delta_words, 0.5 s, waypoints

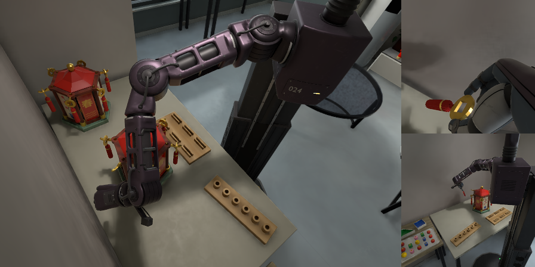R -181 691 268, -15 88 45, -95 0 -31, 24, tips 13 13 104, 13 62 106, 5 37 61, -8 34 54, -18 33 49. Base. Camera 910, 10 78 61, 99 -12 0

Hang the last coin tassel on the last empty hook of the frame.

R right 1 up 12 away 1 tipaway 0 close 1t500501500i500499500m500500501r499501501l500500500 B500500500
